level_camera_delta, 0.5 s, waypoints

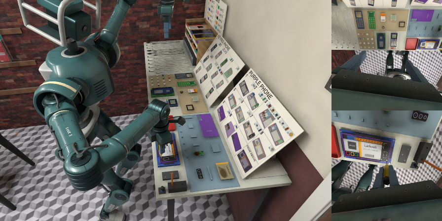R -32 677 552, 0 100 0, 48 0 -88, 13. L 3 375 1028, 0 100 0, -11 0 -99, 110. Base. Camera 776, -1 65 76, 100 2 0

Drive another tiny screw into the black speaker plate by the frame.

R500507500500500500487 L500500500 B500500500
